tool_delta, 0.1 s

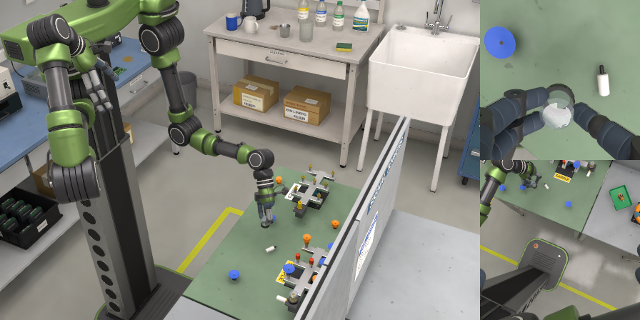R -369 680 1213, 39 92 5, 1 5 -100, 126, tips 0 -75 146, 12 74 147, -12 74 147. L 52 1329 1388, -1 100 1, 24 2 -97, 20, tips 0 18 145, 12 -18 147, -12 -19 146. Base. Camera 2285, -2 61 80, 100 3 0

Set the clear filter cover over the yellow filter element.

R500500500500500500500 L543486483501500476485t500488496i500511497m500508497 B500500500
